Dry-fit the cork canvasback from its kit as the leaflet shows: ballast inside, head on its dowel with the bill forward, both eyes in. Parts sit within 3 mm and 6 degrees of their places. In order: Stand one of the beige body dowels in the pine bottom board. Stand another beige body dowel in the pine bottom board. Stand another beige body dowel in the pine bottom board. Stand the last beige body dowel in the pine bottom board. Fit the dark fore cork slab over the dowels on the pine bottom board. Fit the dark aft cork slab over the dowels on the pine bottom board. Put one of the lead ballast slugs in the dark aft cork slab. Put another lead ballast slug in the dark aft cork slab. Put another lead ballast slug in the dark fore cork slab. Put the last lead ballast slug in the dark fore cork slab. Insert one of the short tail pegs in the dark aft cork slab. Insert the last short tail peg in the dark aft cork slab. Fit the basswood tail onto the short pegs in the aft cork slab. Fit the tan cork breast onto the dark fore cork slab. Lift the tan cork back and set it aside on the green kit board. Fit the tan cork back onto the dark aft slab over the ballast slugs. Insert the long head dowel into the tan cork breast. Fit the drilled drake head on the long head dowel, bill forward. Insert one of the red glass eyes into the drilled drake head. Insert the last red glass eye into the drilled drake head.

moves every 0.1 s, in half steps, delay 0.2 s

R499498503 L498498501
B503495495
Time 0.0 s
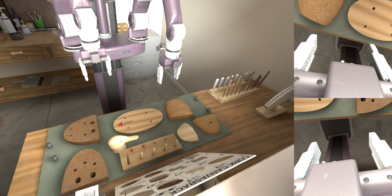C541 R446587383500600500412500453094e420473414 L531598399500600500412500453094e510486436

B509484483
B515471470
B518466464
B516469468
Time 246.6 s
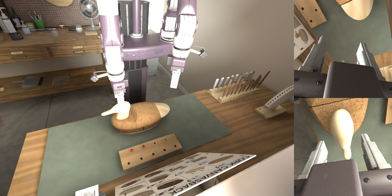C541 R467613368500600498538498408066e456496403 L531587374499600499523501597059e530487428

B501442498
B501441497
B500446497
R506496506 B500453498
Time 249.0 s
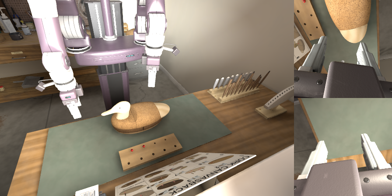C541 R427613352501600498537498407066e419496387 L511587379500600499503501600059e503478425

L506498511
hold
hold
hold
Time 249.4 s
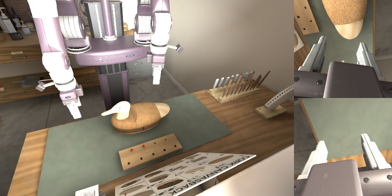C541 R427613351501600498537498407066e419496387 L513587382500600500500500600059e504477427

R500500496498496501500
R503502476490484503500
R506506449482466505500
R516510421475448509500e517520473
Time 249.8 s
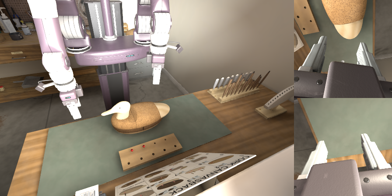C541 R427613350500600497539497408066e419496387 L513587382500600500500500600059e504477427

R532514399466432509500e522524461 Le501500497
R558514384459416509500e528532460
R586514383456402508500e531542460
R618512390453390505500e535550460
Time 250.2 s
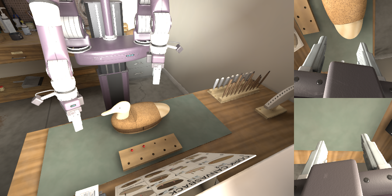C541 R434617329501597474579483441066e423502379 L513587382500600500500500600059e504477426

R646516409452380503500
R666520446456374499500
R673528488459370495500
R669538531464370492500
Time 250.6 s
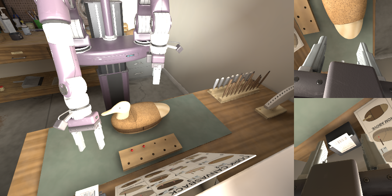C541 R463621310530585457594480526066e432513370 L513587382500600500500500600059e504477426

R646546560470380491500
R616552576475392491500
R585552581479406491500
R560546577486422492500
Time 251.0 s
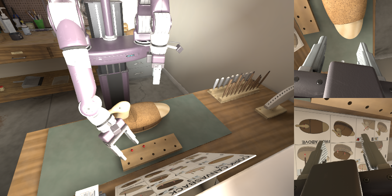C541 R495631320562576482537492592066e441530365 L514587382500600500500500600059e504477427

R538538566489440492500e518554490
R521530552493456495500e514538492
R511518533495474496500e509524495
R503504514
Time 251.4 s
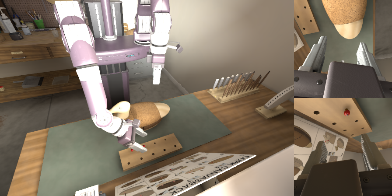C541 R504640333568573506491500600066e445541364 L514587382500600500500500600059e504477427

hold
R499498503
hold
R499502503
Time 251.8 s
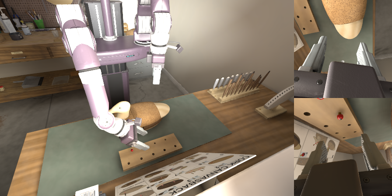C541 R505641335569572508487500599066e445542363 L514587382500600500500500600059e504477427

R499524503500498500500
R498548505503498501500
R498552505
R497542504
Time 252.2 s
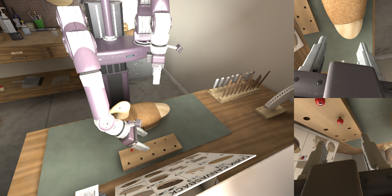C541 R505646335569572510486499599066e445547363 L514587382500600500500500600059e504477427

R498520501
hold
R499498503
R499498503500500500460
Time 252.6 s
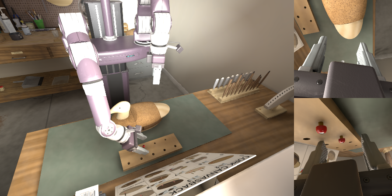C541 R504652335569572510486499599066e445553363 L514587382500600500500500600059e504477427

R498498501500500500460
R498498501500500500460
R499498503498500501474
hold
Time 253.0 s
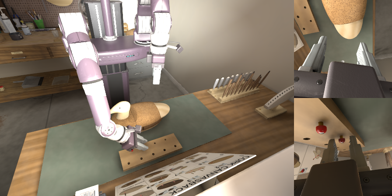C541 R504652335569572510486499599012e445553363 L514587382500600500500500600059e504477427

R499498503499500498500
hold
hold
R499478503
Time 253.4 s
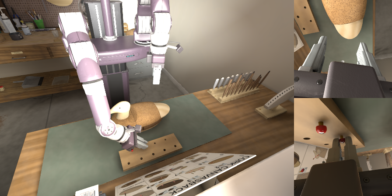C541 R504652335569572510486500599011e445553363 L514587382500600500500500600059e504477427

R498458505504502500500
R494450515518502499500
R491450525530502497500
R487452530538502498500
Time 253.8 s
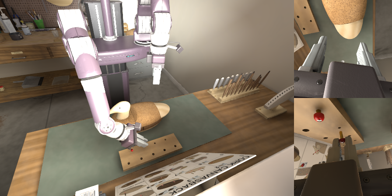C541 R504646337569571512488494599011e445547363 L514587382500600500500500600059e504477427

R482454530539502501500
R478458530540502503500
R474456532540500506500
R471458530539500509500
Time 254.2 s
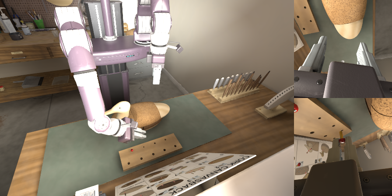C541 R500636342569566530490468594011e442541361 L514587382500600500500500600059e504477427

R466458530539500513500
R465460528538500516500
R462462527537500518500
R459464525536498519500
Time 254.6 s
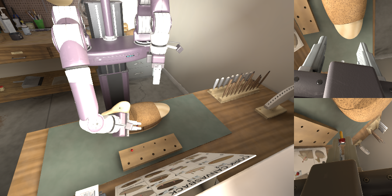C541 R494628348564561546495443582011e439537359 L514587382500600500500500600059e504477427

R456464524535498522500
R455464522531498524500
R454466520530498527500
R453466519529498528500
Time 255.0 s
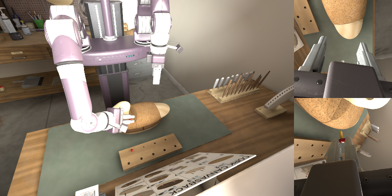C541 R485621352555557561506425566011e436534358 L514587382500600500500500600059e504477427

R452468517527498529500
R451476515526498531500
R450484513526498531500
R450490513523498531500
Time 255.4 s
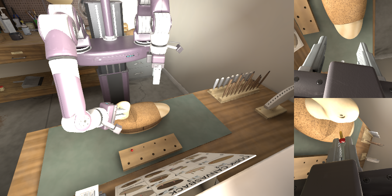C541 R475615355543554572522416550011e434532357 L513587382500600500500500600059e504477427

R456496510521498530500
R473498508513500520500
R491498505506500506500
hold
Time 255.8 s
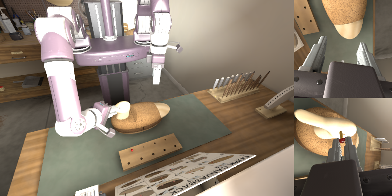C541 R467614357533551580539416538011e432534356 L513587382500600500500500600059e504477427

hold
R518510508
R536520512
R539522513
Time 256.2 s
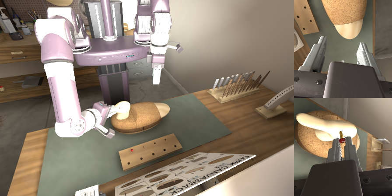C541 R468614358532550580538416538011e433535356 L513587382500600500500500600059e504477427

R531516511
R519510510
R507506510
R499504510
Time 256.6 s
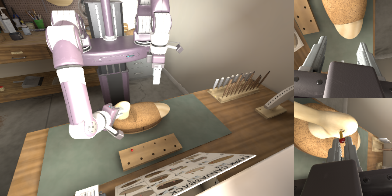C541 R475618360532550580538416538011e438539357 L514587382500600500500500600059e504477427

R497500511
R497500511
R497500511
hold
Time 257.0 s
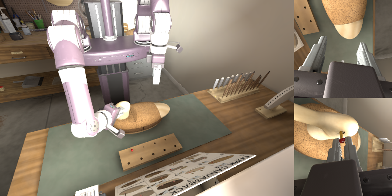C541 R475619361533550580538416538011e438538357 L513587382500600500500500600059e504477427

hold
hold
R497500506
R496500509500500500510
R497498506500500500506
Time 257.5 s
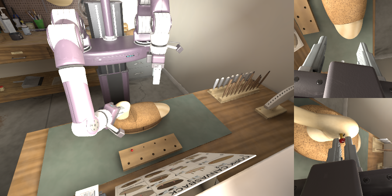C541 R474619362533551580538416538011e438538357 L514587382500600500500500600059e504477427

hold
hold
hold
hold
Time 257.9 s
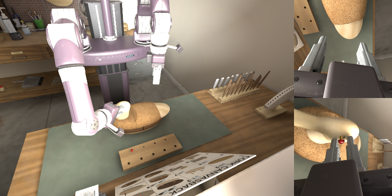C541 R474619363533550580538416537017e438537357 L514587382500600500500500600059e504477427

R503498496
R506496490
R505494488
R504494491
R503496494
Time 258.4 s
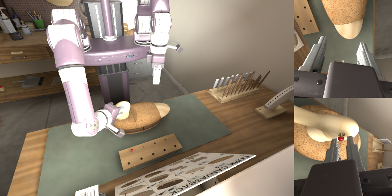C541 R475619361532550580538416537017e438539357 L513587382500600500500500600059e504477427

hold
hold
R499498503500500500483
hold
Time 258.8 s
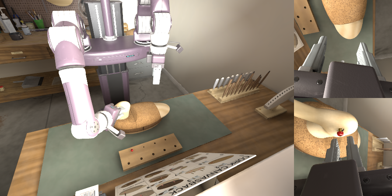C541 R475619360532550580538416537017e438539357 L514587382500600500500500600059e504477427

hold
hold
hold
R498500505
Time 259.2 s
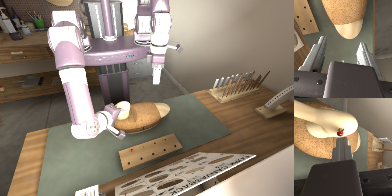C541 R475619360532550580538416537000e438539357 L514587382500600500500500600059e504477427

R498500508
R497500511
R497500511
R496500509
R498500508
